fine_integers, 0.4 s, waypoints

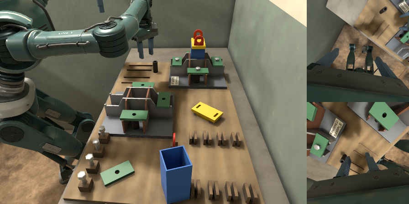R 503 -135 156, 0 -1 -100, -94 -35 0, 44. L 375 76 326, 0 0 -100, -11 -99 0, 110. Base. Camera 227 -968 549, 27 75 -60, 93 -37 -5
50257,-13472,15615,25738,-17905,50,4446,37518,7625,32629,-31351,1716,-34,11000,0,0,0

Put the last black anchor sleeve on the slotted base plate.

56604,-6492,14800,24527,-19686,188,4446,37519,7628,32647,-31364,1728,-25,11000,8,-15,0
